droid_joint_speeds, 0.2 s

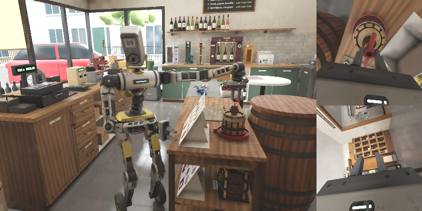R joints 23 8 -50 92 125 42 -16, 565 11 143, 98 19 0, 0 1 -100, 35. L joints 92 63 -71 58 -101 108 -27, 470 531 266, 0 0 -100, -34 -94 0, 31. Torso joints 423. Base. Camera 1538 -542 645, -87 41 -28, 43 90 -2

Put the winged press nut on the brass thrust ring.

[0.00, 0.00, 0.00, 0.00, 0.00, 0.00, 0.00, 0.68, -0.07, 0.03, 0.00, 0.06, 0.03, -0.05, 0.03, 0.81, 0.000, 0.000, 0.000, 0.00]
